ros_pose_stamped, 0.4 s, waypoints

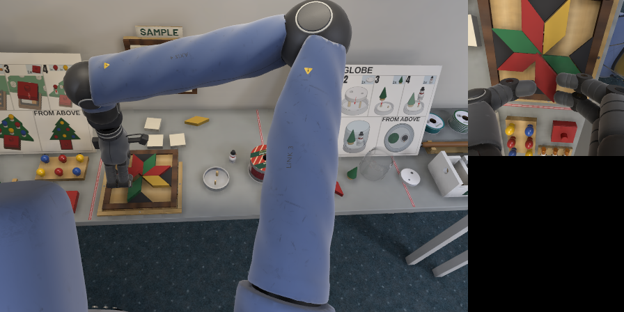R 520 210 61, 0 0 -100, -95 -32 0, 27, tips 0 -26 159, 15 24 160, -15 23 160. Base. Camera 78 -155 859, 59 8 -80, 23 -97 7
pose: {position: {x: 0.5204, y: 0.2098, z: 0.0606}, orientation: {x: -0.813, y: 0.583, z: -0.002, w: 0.001}}
gripper: {position: 0.0267}
thumb: {thumb_x: 0.0000, thumb_y: -0.0257, thumb_z: 0.1586}
index: {index_x: 0.0152, index_y: 0.0236, index_z: 0.1599}
middle: {middle_x: -0.0152, middle_y: 0.0234, middle_z: 0.1599}
base: {forward: 0.0000, left: 0.0000, turn_left: 0.000}

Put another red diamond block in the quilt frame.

pose: {position: {x: 0.5139, y: 0.2183, z: 0.0490}, orientation: {x: -0.813, y: 0.583, z: 0.000, w: 0.003}}
gripper: {position: 0.0119}
thumb: {thumb_x: 0.0000, thumb_y: -0.0199, thumb_z: 0.1556}
index: {index_x: 0.0152, index_y: 0.0188, index_z: 0.1580}
middle: {middle_x: -0.0152, middle_y: 0.0189, middle_z: 0.1580}
